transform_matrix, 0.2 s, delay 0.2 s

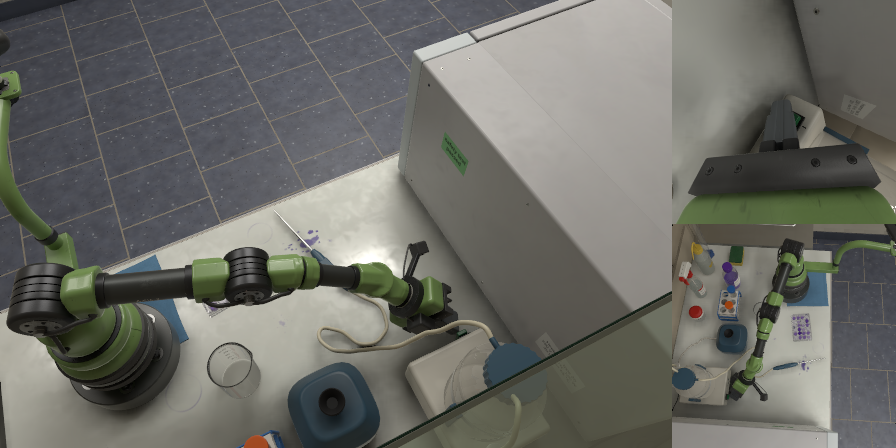R 534 -200 46, 61 -47 -64, 62 -21 75, 0. Camera 256 -377 844, 20 48 -86, 90 -43 -3
matrix: 0.487 0.622 0.612 0.534 0.859 -0.214 -0.466 -0.200 -0.159 0.753 -0.639 0.046; gripper: 0.000

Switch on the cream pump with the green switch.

matrix: 0.485 0.614 0.623 0.535 0.861 -0.208 -0.465 -0.213 -0.156 0.762 -0.629 0.055
